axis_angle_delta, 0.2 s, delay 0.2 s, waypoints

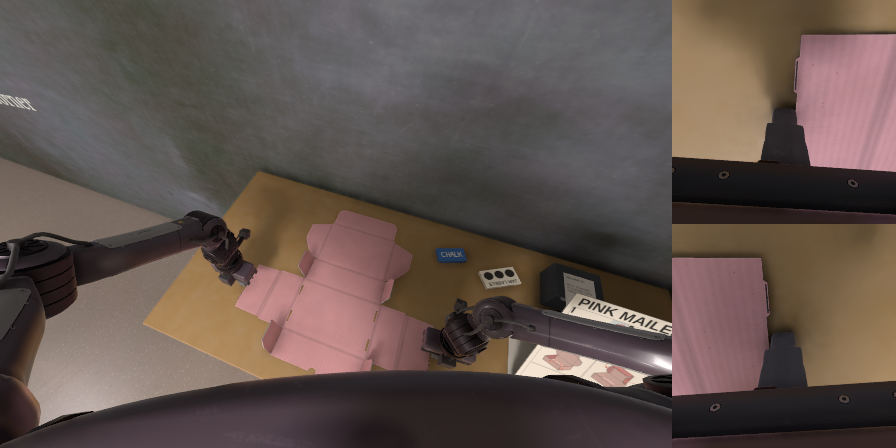R 241 -277 12, -1 -1 -100, -36 -93 1, 0. L 478 251 12, 0 0 -100, -45 -89 0, 0. Base. Camera 127 -6 803, 57 -4 -82, -7 -100 0

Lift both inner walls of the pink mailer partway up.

right position: 0.1 0.9 0.9; rotation: -0.11 -0.99 -0.05 10.8; gripper: 0.0
left position: -0.5 -0.6 0.8; rotation: -0.62 -0.79 0.03 10.5
base: 0.0 0.0 0.0
